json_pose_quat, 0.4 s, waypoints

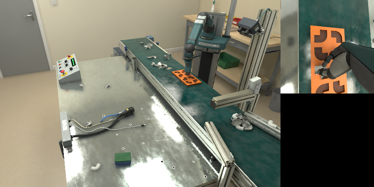R 641 12 940, -59 -7 -80, 80 9 -60, 3, tips 18 24 125, 20 44 119, 5 40 64. Base. Camera 2286 435 1774, -74 -41 -53, -48 88 0
{"arm": {"position": [0.641, 0.012, 0.940], "rotation": [0.210, -0.633, -0.707, 0.235], "gripper": 0.003, "thumb": [0.018, 0.024, 0.125], "index": [0.020, 0.044, 0.119], "middle": [0.005, 0.040, 0.064]}, "base": [0.000, 0.000, 0.000]}

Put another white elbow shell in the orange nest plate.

{"arm": {"position": [0.639, 0.015, 0.923], "rotation": [0.212, -0.629, -0.709, 0.238], "gripper": 0.004, "index": [0.020, 0.044, 0.120]}}
